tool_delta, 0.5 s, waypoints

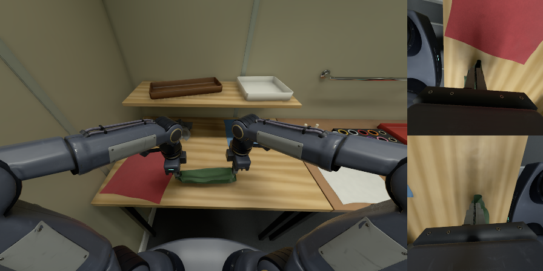R 128 479 319, 0 100 0, 7 0 -100, 2. L -107 478 304, 0 100 0, -7 0 100, 3. Base. Head 0 42. Camera 550, 0 67 74, 100 0 0

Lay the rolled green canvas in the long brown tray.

R500500497500500500498 L500500497500500500498 B500500500 E500500
